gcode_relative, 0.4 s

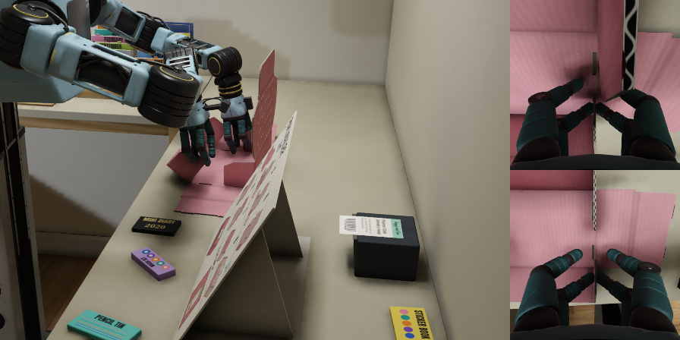R 369 17 72, 20 -4 -98, -18 -98 0, 32, tips 18 -24 131, 19 24 131, -19 7 127, -19 -7 126. L 462 232 24, 21 -4 -98, 19 98 0, 31, tips 19 24 131, 19 -24 131, -19 -7 126, -19 7 126. Base. Camera 451 -1452 655, 3 92 -39, 100 -2 3

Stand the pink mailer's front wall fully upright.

T1 G91 G1 X25.1 Y-5.3 Z-22.9 A-0.5 B-0.5 C0.5 S32.4
T2 G91 G1 X-0.3 Y0.2 Z0.1 A0.0 B0.0 C0.0 S31.6
